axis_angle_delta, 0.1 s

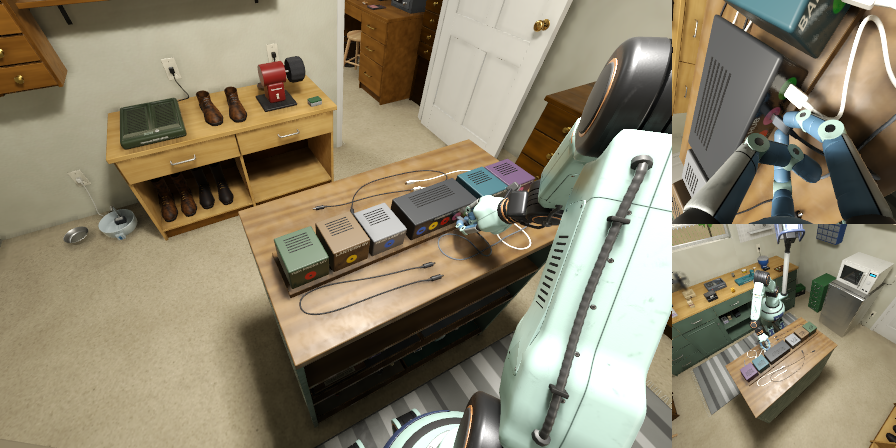R 395 -375 919, 60 0 -80, -80 1 -60, 18, tips 0 28 100, 13 1 146, -10 3 145. Base. Camera 43 176 1527, 60 -28 -75, -43 -90 0

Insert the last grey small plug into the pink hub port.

position: 0.1 -0.2 0.2; rotation: 0.13 -0.71 0.69 0.2; gripper: 0.3; thumb: 0.0 0.0 0.0; index: -1.6 -0.2 -0.8; middle: 1.5 -0.3 -0.7
base: 0.0 0.0 0.0
